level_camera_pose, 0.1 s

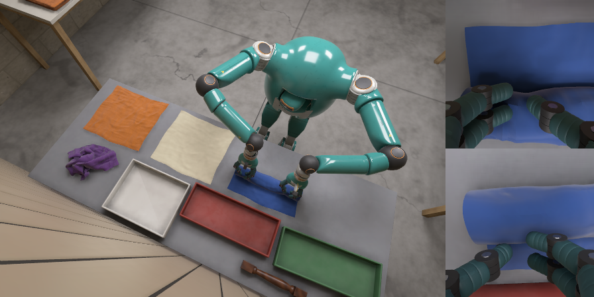R 123 1060 353, -10 97 -24, 92 0 -40, 13, tips 0 -15 145, 12 14 146, -12 15 147. L 330 1060 263, -10 97 -23, -91 1 41, 12, tips 0 15 145, 12 -15 147, -12 -14 147. Base. Camera 1116, 2 91 42, 100 -2 0
R531765338490597476592500460013t500500500i500500500m500500500 L582765316490597477409501541012t500500500i500500500m500500500 B500500500

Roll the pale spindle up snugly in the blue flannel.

R530765337490597476592500460015i500503501 L582765314490597477409501541014i500500499m500498501
